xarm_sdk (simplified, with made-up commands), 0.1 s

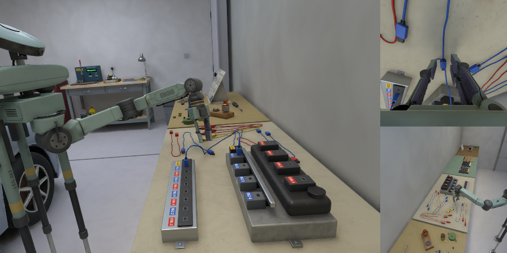R 796 281 65, 20 -19 -96, 71 71 1, 31. Base. Camera 1067 -760 447, -29 91 -29, 96 28 -8
arm.set_servo_cartesian([796.3, 281.5, 64.6, 179.6, 16.1, 134.8])
arm.set_gripper_position(219)
base.move(0.0, 0.0, 0.0)

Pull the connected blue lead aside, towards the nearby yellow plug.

arm.set_servo_cartesian([794.2, 282.4, 40.3, 180.1, 15.9, 135.4])
arm.set_gripper_position(198)
